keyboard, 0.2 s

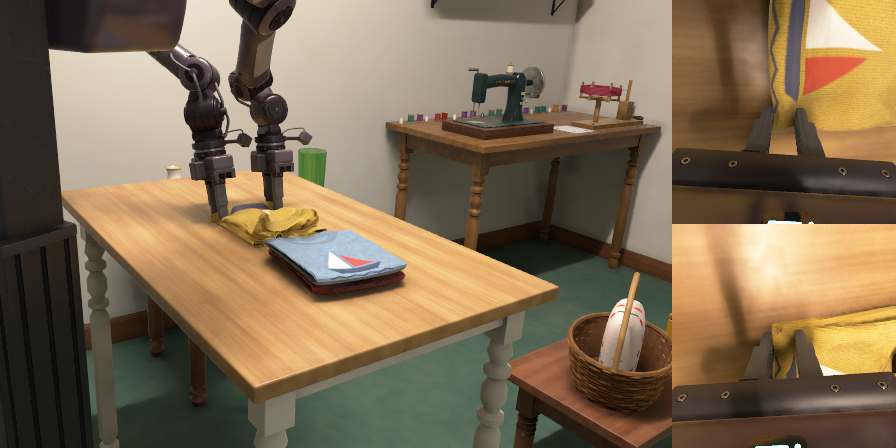R -118 412 1354, 9 98 -18, 58 -20 -79, 22. L -225 412 1274, 17 97 -15, 57 -22 -80, 23. Base. Camera 1211, 2 32 95, 100 -5 0

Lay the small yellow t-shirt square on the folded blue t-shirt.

R> r1 s1 x4 L> d1 s2 k1 l1 x5
